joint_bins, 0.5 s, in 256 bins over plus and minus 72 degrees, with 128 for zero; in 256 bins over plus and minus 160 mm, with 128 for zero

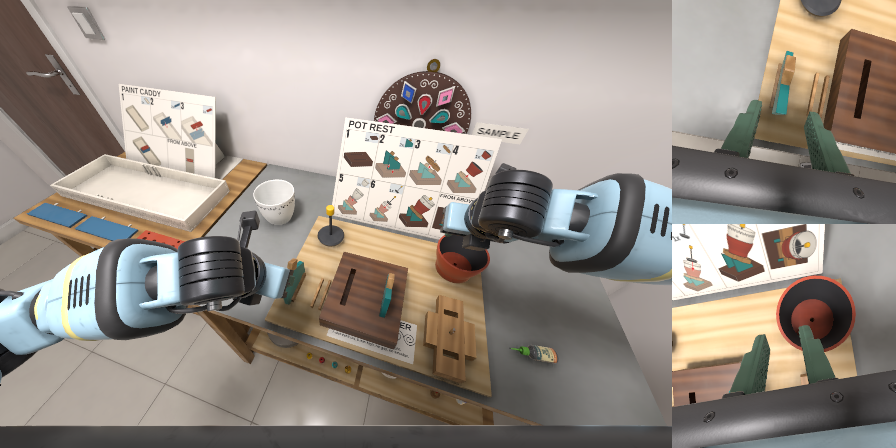R joints 99 54 -81 121 -130 88 81, 525 -261 948, 51 -14 -85, -25 -97 1, 32. L joints 78 40 -70 132 -140 91 63, 443 119 906, 48 -15 -87, -30 -96 0, 45. Torso joints 435. Base. Head 0 47. Camera 178 0 1346, 68 0 -73, 0 -100 0

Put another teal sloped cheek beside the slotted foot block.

128 128 128 128 128 128 128 73 125 126 126 119 123 121 124 105 128 128 128 128 128 128
